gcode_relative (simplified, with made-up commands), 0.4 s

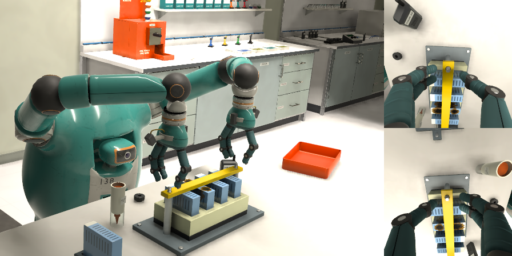R 511 -132 169, -1 0 -100, -100 0 1, 42, tips 0 -30 146, 12 30 147, -12 29 146. L 510 142 169, 0 0 -100, 100 1 0, 43, tips 0 31 146, 12 -29 147, -12 -30 146. Base. Camera 1349 -989 676, -64 71 -30, 72 69 7

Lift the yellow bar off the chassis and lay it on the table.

T1 G91 G1 X0.1 Y0.8 Z-28.9 A-0.3 B-0.6 C0.0 S33.5
T1 M100 (thumb) 0.0 2.2 -0.1
T1 M100 (index) 0.0 -2.3 -0.1
T1 M100 (middle) 0.0 -2.5 0.0
T2 G91 G1 X-0.3 Y-1.4 Z-29.3 A0.5 B0.1 C0.0 S26.9
T2 M100 (thumb) 0.0 -4.3 -1.0
T2 M100 (index) 0.0 2.6 -1.0
T2 M100 (middle) 0.0 2.2 -0.5
